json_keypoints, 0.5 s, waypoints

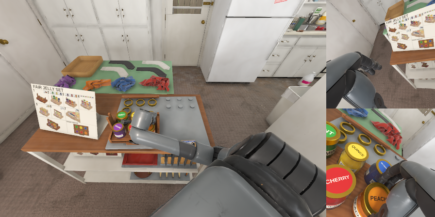R 504 -213 118, 0 1 -100, 72 -69 -1, 63, tips 17 7 123, 27 86 125, 6 86 124, -13 42 57. L 415 421 445, 0 0 -100, -100 0 0, 96, tips 17 13 122, 29 -106 123, 6 -107 125, -18 -107 121. Base. Head -35 46. Camera 115 -45 693, 57 -40 -72, -57 -82 0
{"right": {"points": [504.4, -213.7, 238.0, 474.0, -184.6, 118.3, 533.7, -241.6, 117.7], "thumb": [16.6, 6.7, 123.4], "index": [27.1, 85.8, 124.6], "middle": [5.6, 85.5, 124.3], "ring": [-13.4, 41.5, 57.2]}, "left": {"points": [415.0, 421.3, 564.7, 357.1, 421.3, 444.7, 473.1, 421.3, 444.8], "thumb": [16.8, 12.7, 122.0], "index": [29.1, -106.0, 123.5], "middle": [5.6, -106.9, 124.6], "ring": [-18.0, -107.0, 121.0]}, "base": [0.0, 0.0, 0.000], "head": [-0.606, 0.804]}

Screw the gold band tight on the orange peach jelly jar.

{"right": {"points": [504.1, -212.4, 233.9, 482.3, -185.9, 114.1, 523.7, -239.1, 113.7], "thumb": [18.5, 24.8, 122.5], "index": [26.1, 76.8, 124.6], "middle": [5.6, 77.4, 123.2], "ring": [-13.2, 41.3, 57.2]}, "left": {"points": [416.3, 420.8, 564.4, 358.3, 420.8, 444.5, 474.3, 420.8, 444.4]}, "head": [-0.605, 0.803]}
